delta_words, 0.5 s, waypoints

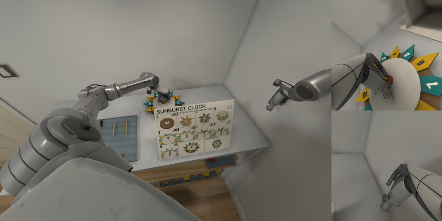R 512 437 423, -11 99 9, 66 0 75, 17, tips 16 28 122, 18 74 124, 7 47 80, -11 44 72. L -15 651 668, -2 100 1, -99 -2 -15, 8, tips 17 -34 121, 18 -68 123, 7 -47 71, -11 -45 63. Base. Head 35 48. Camera 1548, 0 75 66, 100 0 0

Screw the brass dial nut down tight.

R away 1 tipaway 0 open 1t500501500i500499500m500501500r500500500 L right 2 down 1 tipnear 1 cw 44 close 8t500493499i501508497m500499497r500499498 B500500500 E500500
